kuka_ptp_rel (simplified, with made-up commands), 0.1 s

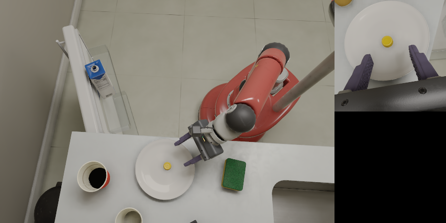R joints 15 4 31 70 -26 68 33, 581 41 329, 68 -21 -71, -29 -96 0, 60. Torso joints 191. Camera 704 112 1120, -21 -25 -95, -75 66 -1

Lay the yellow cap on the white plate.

PTP_REL {A1 0.14, A2 -0.13, A3 -0.08, A4 0.19, A5 0.18, A6 -0.16, A7 -0.14}
